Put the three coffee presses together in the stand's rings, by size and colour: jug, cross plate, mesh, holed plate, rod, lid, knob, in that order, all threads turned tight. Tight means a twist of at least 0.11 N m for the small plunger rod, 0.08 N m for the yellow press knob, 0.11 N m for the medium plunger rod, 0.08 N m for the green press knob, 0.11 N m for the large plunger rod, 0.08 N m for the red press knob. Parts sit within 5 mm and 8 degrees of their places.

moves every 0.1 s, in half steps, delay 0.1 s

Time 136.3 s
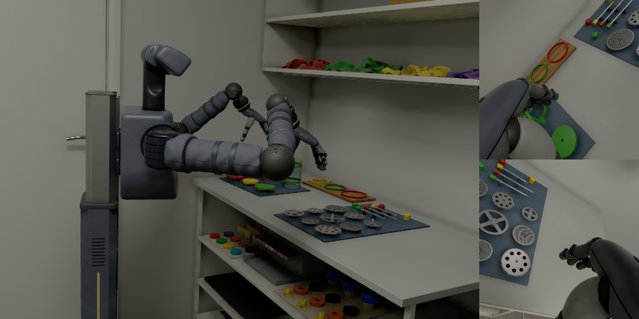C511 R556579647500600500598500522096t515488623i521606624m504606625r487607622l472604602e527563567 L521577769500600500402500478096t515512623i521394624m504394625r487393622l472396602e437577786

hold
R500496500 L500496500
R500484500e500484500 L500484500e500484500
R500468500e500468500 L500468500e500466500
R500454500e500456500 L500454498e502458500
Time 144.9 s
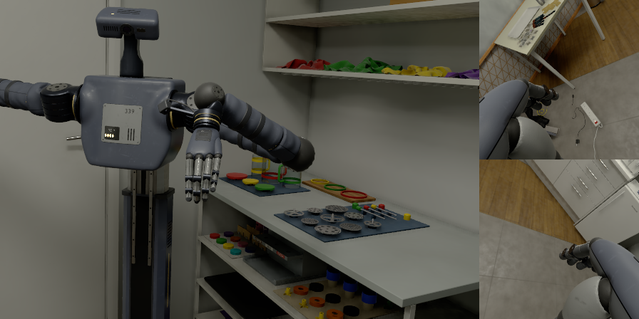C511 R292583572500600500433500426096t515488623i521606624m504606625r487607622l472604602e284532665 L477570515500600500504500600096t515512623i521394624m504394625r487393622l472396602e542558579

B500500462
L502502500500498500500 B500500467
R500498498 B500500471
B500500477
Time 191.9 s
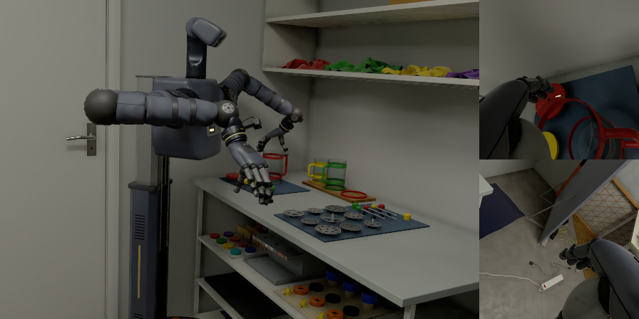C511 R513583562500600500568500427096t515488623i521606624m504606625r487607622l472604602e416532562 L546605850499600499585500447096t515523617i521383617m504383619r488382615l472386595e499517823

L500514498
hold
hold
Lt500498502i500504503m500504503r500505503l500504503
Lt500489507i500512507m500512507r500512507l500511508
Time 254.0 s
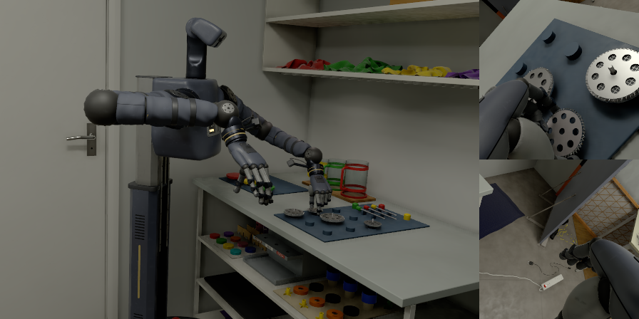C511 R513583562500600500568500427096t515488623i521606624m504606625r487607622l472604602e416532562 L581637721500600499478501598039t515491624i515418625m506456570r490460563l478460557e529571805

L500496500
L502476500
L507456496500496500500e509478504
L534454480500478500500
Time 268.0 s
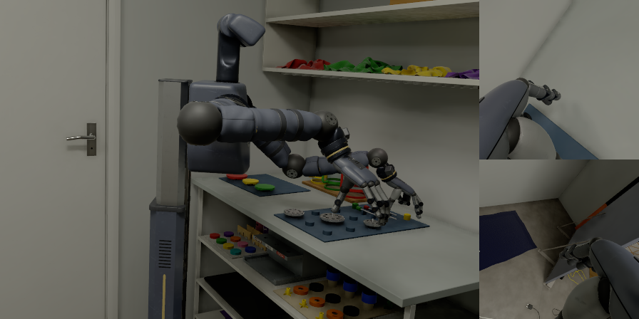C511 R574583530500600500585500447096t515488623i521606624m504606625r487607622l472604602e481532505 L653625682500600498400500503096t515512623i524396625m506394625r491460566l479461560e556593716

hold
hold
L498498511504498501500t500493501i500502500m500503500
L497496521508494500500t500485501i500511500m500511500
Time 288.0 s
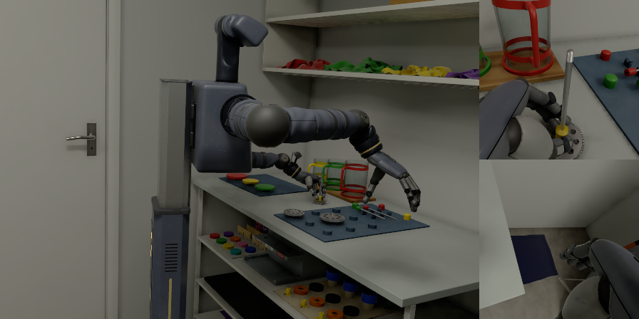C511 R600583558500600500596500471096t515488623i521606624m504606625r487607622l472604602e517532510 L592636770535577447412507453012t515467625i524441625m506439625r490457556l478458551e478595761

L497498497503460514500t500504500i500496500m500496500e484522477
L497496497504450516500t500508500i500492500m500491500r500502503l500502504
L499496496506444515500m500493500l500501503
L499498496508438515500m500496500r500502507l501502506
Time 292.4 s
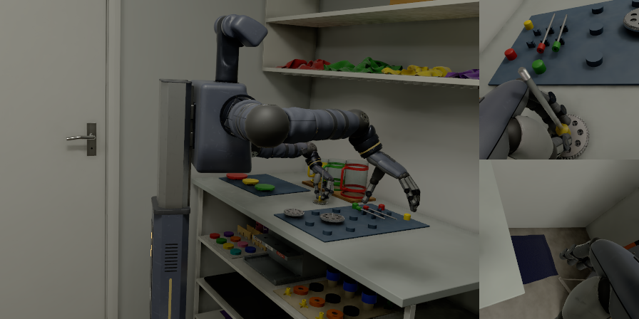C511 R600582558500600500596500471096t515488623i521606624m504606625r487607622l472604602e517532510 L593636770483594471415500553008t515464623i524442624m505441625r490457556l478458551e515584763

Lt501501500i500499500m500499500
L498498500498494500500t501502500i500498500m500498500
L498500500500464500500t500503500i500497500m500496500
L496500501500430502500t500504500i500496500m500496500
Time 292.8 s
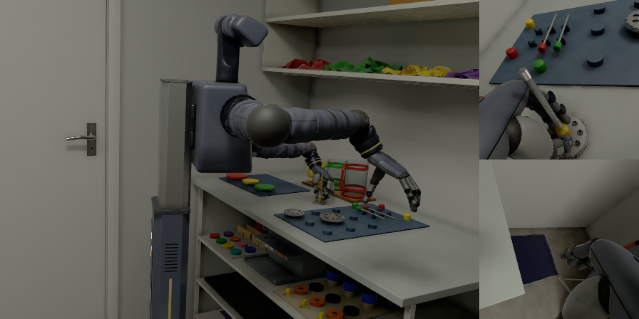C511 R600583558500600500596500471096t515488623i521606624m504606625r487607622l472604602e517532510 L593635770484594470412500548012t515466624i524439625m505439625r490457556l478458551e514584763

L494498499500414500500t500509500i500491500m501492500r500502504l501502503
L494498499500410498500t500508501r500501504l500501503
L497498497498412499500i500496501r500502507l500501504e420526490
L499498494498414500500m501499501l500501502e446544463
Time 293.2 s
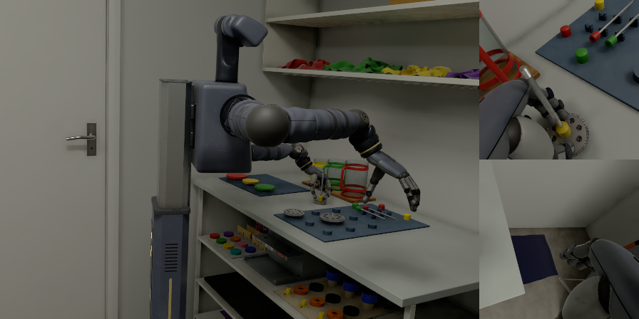C511 R600582558500600500596500471096t515488623i521606624m504606625r487607622l472604602e517532510 L593636771504594467401500487028t515474624i524431625m505431625r490459559l478459554e492591765

L499500494500414500500r500500504l501502504
L497502495500412500500r500500502l501501504e489562435
L497500497500410500500r500500502
L497500497500408500500l500500502
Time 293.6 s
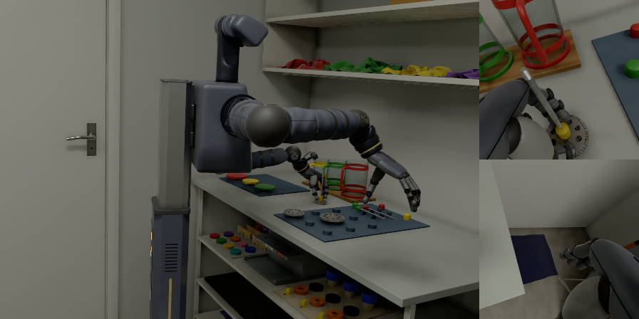C511 R600583558500600500596500471096t515488623i521606624m504606625r487607622l472604602e517532510 L593635770524594476429500430029t515475624i524431626m506431626r490459564l479461558e484601755

L499500496500408500500r500500501
L501502494499410502500r500500501
L502502491499410502500
L502502491500414502500e584506431
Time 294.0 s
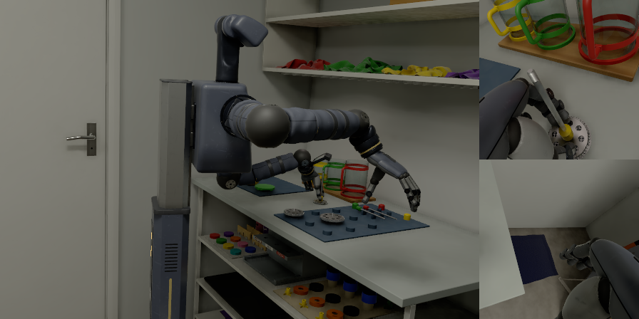C511 R600582558500600500596500471096t515488623i521606624m504606625r487607622l472604602e517532510 L593635770535594496489500401029t515475624i524431626m506431626r490460566l479461559e494613736

L502500491500444502500
hold
L501502498499496502500
L500502500
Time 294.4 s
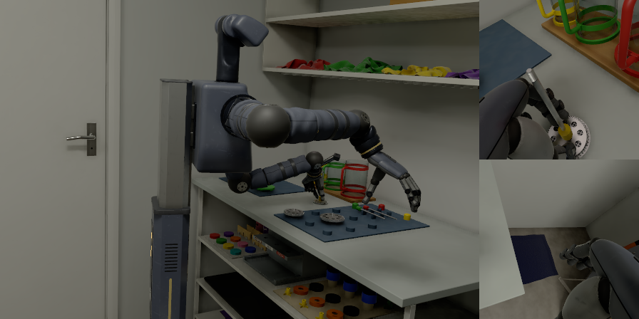C511 R600583558500600500596500471096t515488623i521606624m504606625r487607622l472604602e517532510 L593635769534594508522500403029t515475624i524431626m506431626r490460566l479461560e505613726

Lt500496500i500504500m500504500
Lt500489500i500506500m500511500
Li500506500m500506500
Lt500495500i500506500m500506500
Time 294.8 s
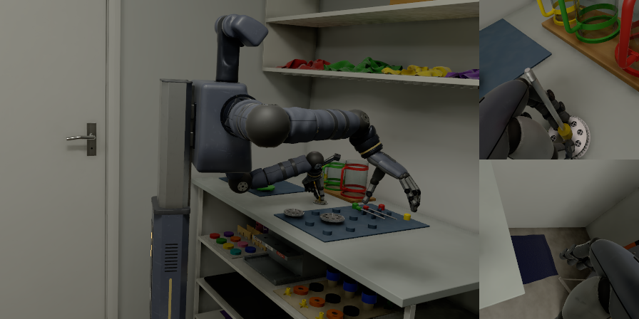C511 R600583558500600500596500471096t515488623i521606624m504606625r487607622l472604602e517532510 L593635769534594508523500403018t515469625i524436626m506438626r490460566l479461560e506613726

Li500502499m500502499
Lt500493498i499505499m500506498r500500499l500500499
Lt501484494i498508497m500509496r500500497l501500497
hold
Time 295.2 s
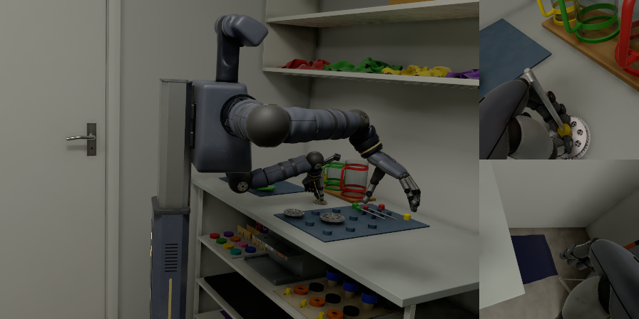C511 R600583558500600500596500471096t515488623i521606624m504606625r487607622l472604602e517532510 L593635769534594508523500403010t515466624i524439625m506441625r490460566l478461559e506613726

Lt502484494i499508497r500500497
L500504500m499508496r500500497l501500497
L502508501500504500500t502484494m499509496
L501508504500534500500t502483494r500500497
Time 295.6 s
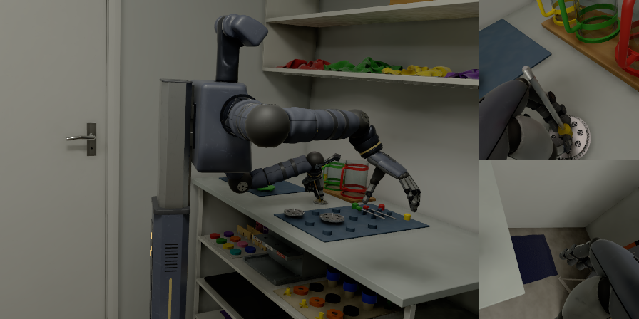C511 R600583558500600500596500471096t515488623i521606624m504606625r487607622l472604602e517532510 L593635769534594508522500402009t515465624i524440625m506442625r490460562l479461555e506613726

L499508506500568500500t503480492i498509497m499510496r500500497l500500498
L499506506498586500500t503477491i497510496m499511495l500500498e421486574
L499506506498590500500t502476490i497511496r500499497l500499498
L501506506500592500500m500512495
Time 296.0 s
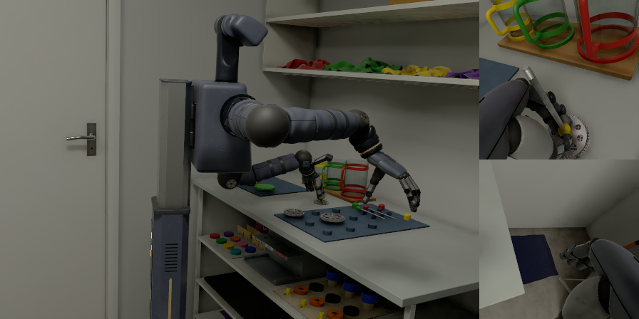C511 R600582558500600500596500471096t515488623i521606624m504606625r487607622l472604602e517532510 L593636770533594491473500404008t516464624i524440625m505442624r491460559l479461553e495612735

L503506503500592500500m500511495l500499499
L502508501498590500500t501477491r499499499l500499499
L502508501498590500500
L503508503499590502500t501479491i498511496r499499499l500499499
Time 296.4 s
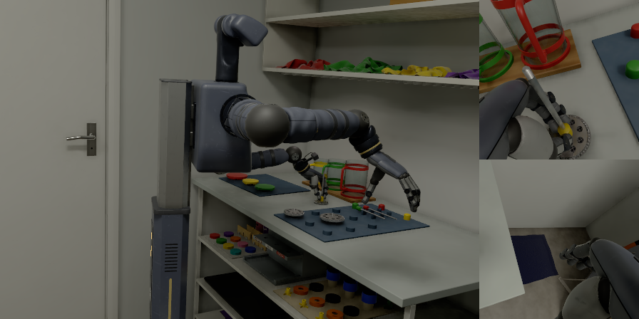C511 R600583558500600500596500471096t515488623i521606624m504606625r487607622l472604602e517532510 L594636770520594473418500442008t516464624i523440625m506442625r490459557l479459551e485602754

L503508505499590502500t501480492i499510496m500510495r500498499
L505508503498590500500m500510496e570472516
L504508501500590500500t500481493i498510497e590478499
L504508499500590500500i498509497
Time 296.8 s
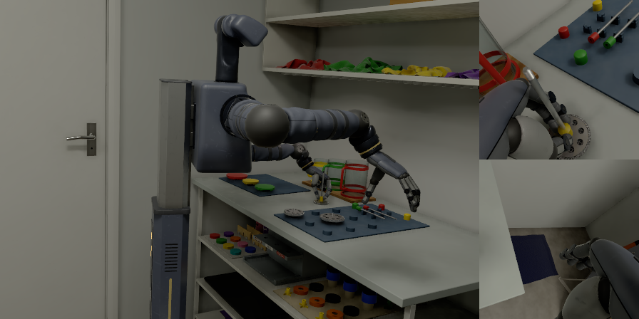C511 R600583558500600500596500471096t515488623i521606624m504606625r487607622l472604602e517532510 L594636770498594466400500505008t516464624i524440625m506442625r490457556l478459551e494591764

L503508497498586500500
L501506498498558500500
Lt499483494m500509496
Li498509497
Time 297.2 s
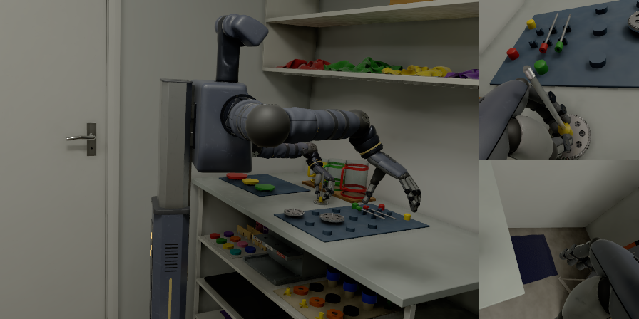C511 R600583558500600500596500471096t515488623i521606624m504606625r487607622l472604602e517532510 L594636770483594471415501552008t516464624i524440625m506442625r490457556l478459551e515584762

L496506499500502502500i498508497
Lt500484494
Lt500486495i498507498m500507497
L498502499t500494498i499503499m500503498
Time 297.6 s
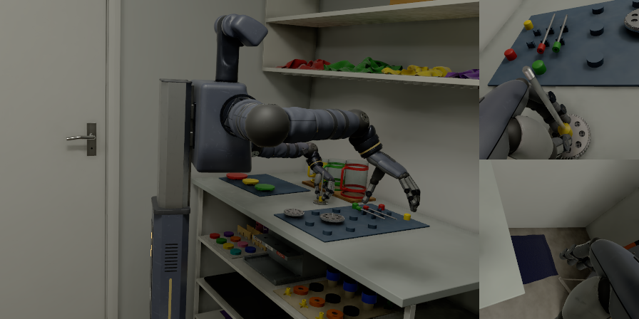C511 R600582558500600500596500471096t515488623i521606624m504606625r487607622l472604602e517532510 L594636770482594471415500553008t515464624i524440625m506442625r490457556l478459551e516583762

L498500499500500500500t500501500i500499500m500499500
L500498500t500502500i500498500m500498500
L500498500500498500500t500503500i500497500m500497500
L498500500500470500500t500504500i500496500m500496500
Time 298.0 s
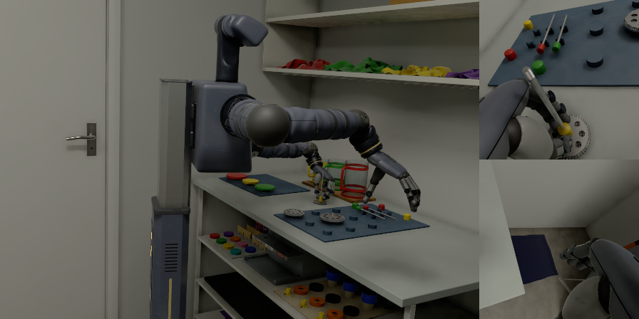C511 R600582558500600500596500471096t515488623i521606624m504606625r487607622l472604602e517532510 L594635770482594471415500553012t515466624i524438625m506440625r490457556l478459551e515583762

L496500501500434500500t500509500i500493500m500491500r500502504l500500502
L492498500500414500500i500495500r500501503l500501503
L491498498500410500500r500502507l501502506
L493500496498412500500r500500504l500501503
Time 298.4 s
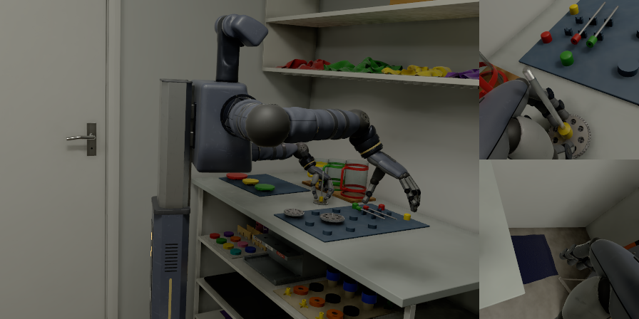C511 R600582558500600500596500471096t515488623i521606624m504606625r487607622l472604602e517532510 L593636770497594467400499506028t515474624i524432625m506432625r490458559l478459553e499589764

L498500492498416499500r500500504e440542471
L499498494500414498500r500500502l500500502e463558447
L497500495500412500500i499499500r500500502
L497498497500410500500r500500502
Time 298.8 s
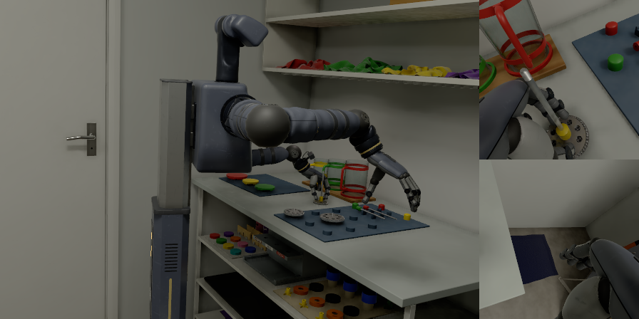C511 R600582558500600500596500471096t515488623i521606624m504606625r487607622l472604602e517532510 L593635769519594472416500445029t514475624i524431625m506431625r490459564l478460557e485598759

L497500497498408500500r500500502l500500502
L497502497498408500500r500501501
L501502494500410502500r500501501
L500502492500410502500
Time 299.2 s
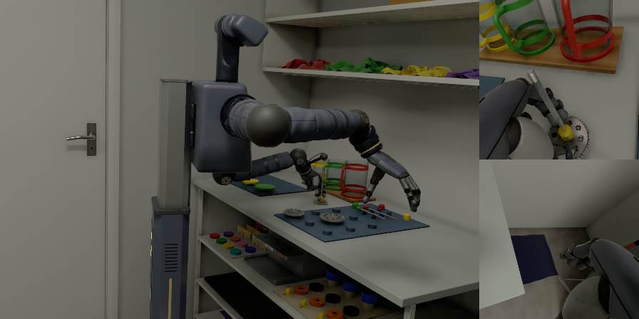C511 R600582558500600500596500471096t515488623i521606624m504606625r487607622l472604602e517532510 L593635769534594489469500405030t514476624i523430625m506431625r490459566l478460559e489610742

L502502491499410502500l501501501
L502502491499436502500
hold
L501500498500494502500
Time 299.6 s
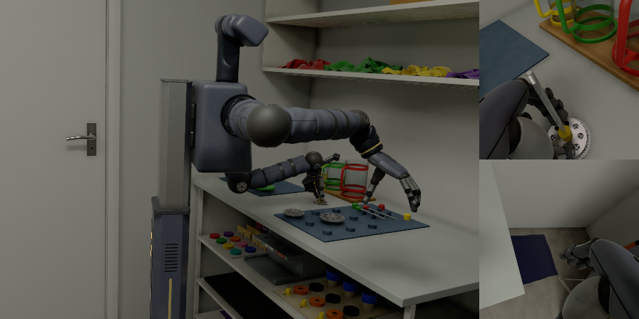C511 R600583558500600500596500471096t515488623i521606624m504606625r487607622l472604602e517532510 L593635769534594508522500402030t514476624i523430625m506431625r490460566l479461560e505614726

hold
hold
hold
hold
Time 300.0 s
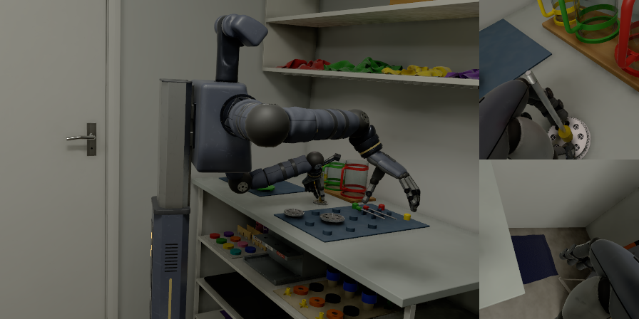C511 R600582558500600500596500471096t515488623i521606624m504606625r487607622l472604602e517532510 L593635769534594508523500403030t514476624i523430625m506431625r490460566l479461560e506613725

Lt501496500i500505500m500505500
Lt501489500i500511500m500511500
Li500511500
Lt500498500i500501500m500501500
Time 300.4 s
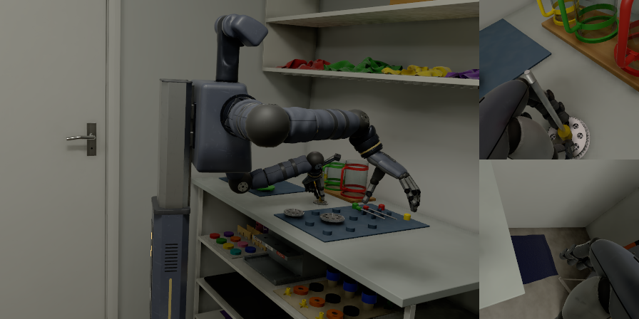C511 R600582558500600500596500471096t515488623i521606624m504606625r487607622l472604602e517532510 L593635769534594508523500403017t515469624i523437625m506438625r490460566l479461560e506613725

Lt501490497i499504498m499504498r500500498l500499498
Lt502480492i498509496m499508495r500500497l501500497
L500502500t503474489i498514495m499513494
L500506500t503477491r500500497l501500497
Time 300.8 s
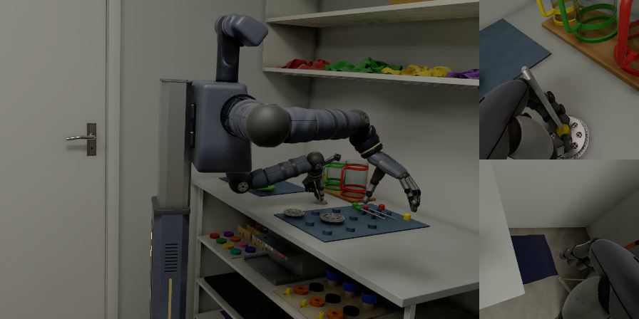C511 R600583558500600500596500471096t515488623i521606624m504606625r487607622l472604602e517532510 L593635769534594508523500403009t515464623i523440625m506441624r490460564l479461558e506613725

L500510500498512500500t502483494i499510497m500510497r500500497
L501510504498544500500i499509497m500509497l500500498e454500540
L499508506500576500500t503480492i498510497m500510496r500500497l500500498e427494567
L500508508500588500500t503477490i498511496m500511495l500500498e420484579
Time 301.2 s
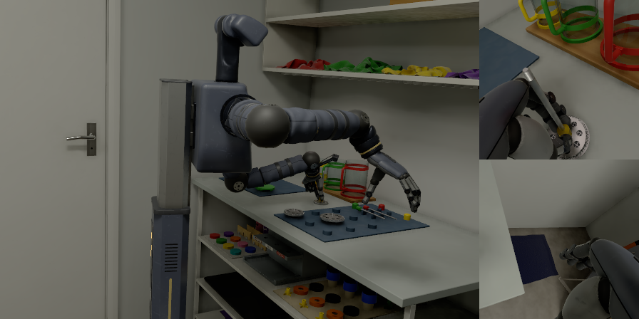C511 R600583558500600500596500471096t515488623i521606624m504606625r487607622l472604602e517532510 L594636769535594501501500400008t515465623i524441625m506442624r490460561l479461555e502613729

L502508508498590500500r500500497l500499498e432470586
L501508506499592502500l500499498e443456590
L503508503500592502500r500499498e460444590
L504508501498590500500
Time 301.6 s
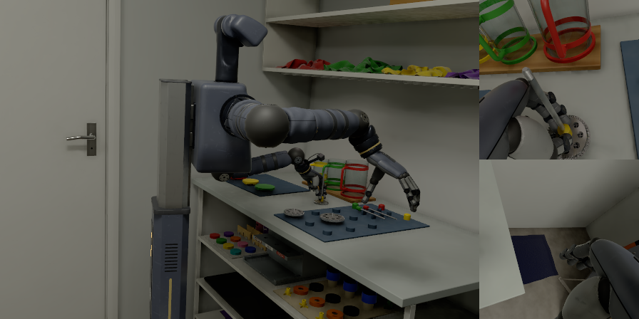C511 R600582558500600500596500471096t515488623i521606624m504606625r487607622l472604602e517532510 L594636769527594479438500422008t516464623i524441625m506441624r491460558l479460552e488607747

L502508501498590500500l500499499
L503508503498590500500r499499499
L503508503498590500500e552462529
L503508503500590500500
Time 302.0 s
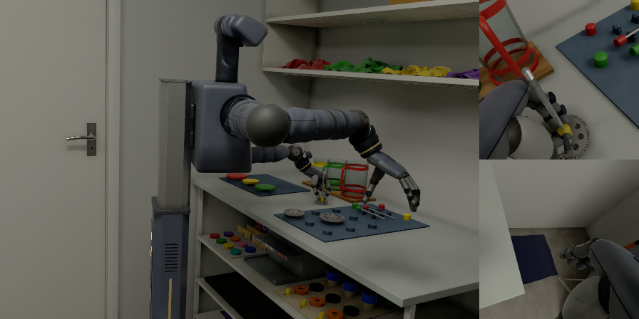C511 R600582558500600500596500471096t515488623i521606624m504606625r487607622l472604602e517532510 L594636769508594467403500477008t516464623i524441625m506441624r490459557l478459551e488594763

L504508501500590500500t501477491r500498499
L504508499500590502500
L503508497500580502500
L501506498498546500500
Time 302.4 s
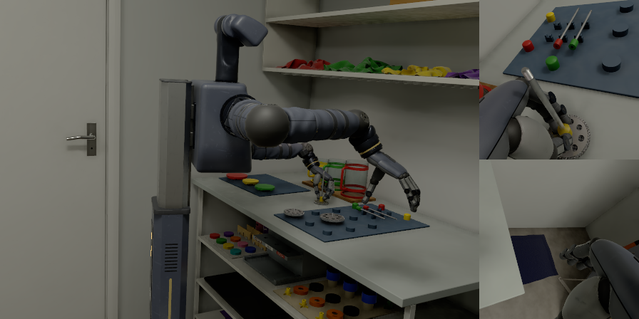C511 R600583558500600500596500471096t515488623i521606624m504606625r487607622l472604602e517532510 L594636769486594469409500541008t516464623i524441625m506441624r490457556l478459551e507587764

L498506499498516500500
hold
hold
L498504500t501484494i498509497m499508496
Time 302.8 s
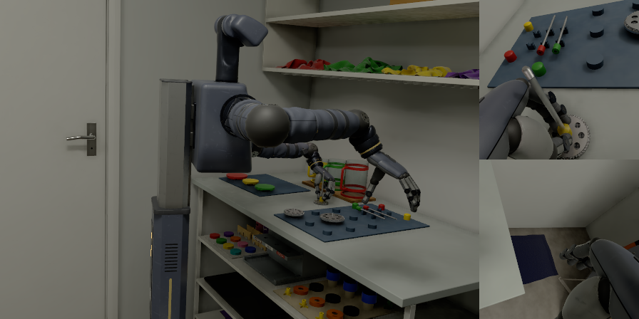C511 R600583558500600500596500471096t515488623i521606624m504606625r487607622l472604602e517532510 L594636769483594471415501553008t516464623i524441625m506441624r490457556l478459551e515584762

L498500500t500494498i499503499m500503499
L498498500t500501500i500499500m500499500
L498498500500494502500t500502500i500498500m501498500
L498500500500462502500t500503500i500497500m500496500
L496500501502428500500t500504500i500496500m500495500
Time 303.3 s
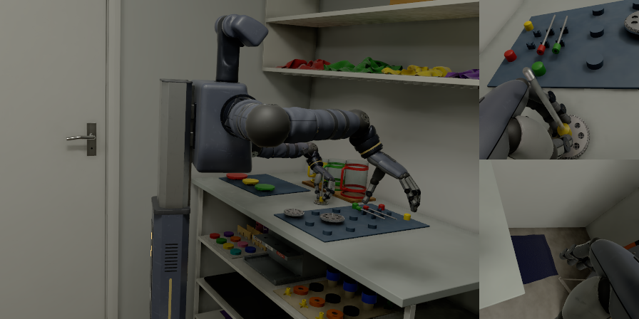C511 R600583558500600500596500471096t515488623i521606624m504606625r487607622l472604602e517532510 L594635769482594470414500552012t516466623i524439625m506440625r490457556l478459551e514584763

L492500500500414500500t500509500i500492500m500492500r500502504l500500503
L493498497500412500500i500494500r500501503l500501503
L497500495500412500500t500506501r500502507l501502506e422528492
L498500492498414499500r500500504e444548464
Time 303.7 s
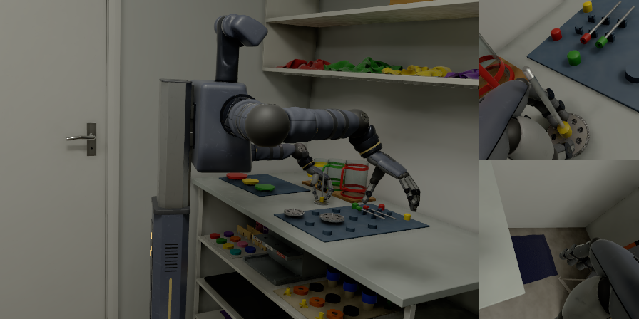C511 R600582558500600500596500471096t515488623i521606624m504606625r487607622l472604602e517532510 L594636769501594467400499495026t515473623i524432625m506432625r490458559l478459553e493590765

L497500495498414499500m500499501r500500504l500500503e467558446
L497500497500412500500i499500500r500500502l500500502
L497500497500410500500r500500502l500500502
L497500497500408500500
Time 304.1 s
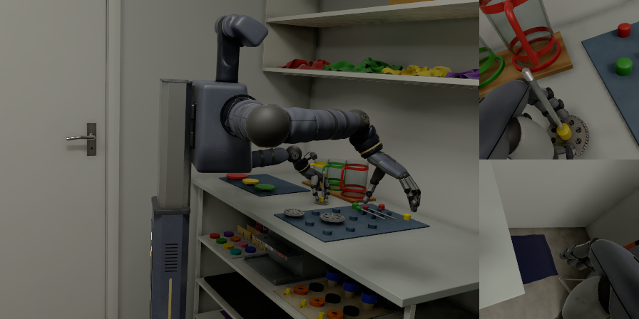C511 R600582558500600500596500471096t515488623i521606624m504606625r487607622l472604602e517532510 L594635768522594474423500436031t515476624i524431625m507430625r490459564l478460558e485601755

L499502494500408502500r500501501
L501502494500410502500r500501501
L502502491499410502500
L502502491499414502500r500500501
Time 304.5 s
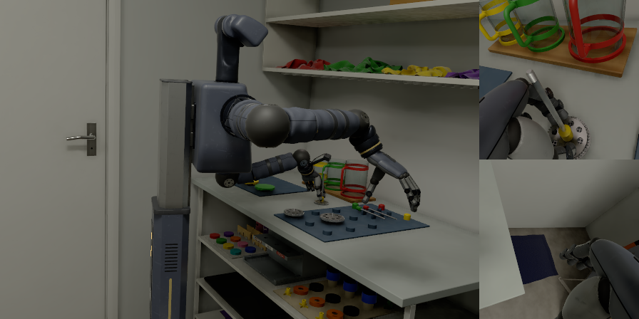C511 R600582558500600500596500471096t515488623i521606624m504606625r487607622l472604602e517532510 L594635769535594494481500402031t515476624i523431625m507430626r490459565l479461559e494612736

L502500491500444502500
L501500494500478502500
L500502498
hold
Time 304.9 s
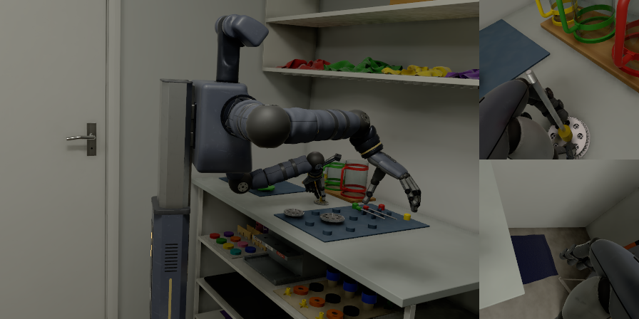C511 R600583558500600500596500471096t515488623i521606624m504606625r487607622l472604602e517532510 L594635768534594508523500403031t515476624i523431625m507430626r490460566l479461559e506614725

hold
hold
hold
L502502500
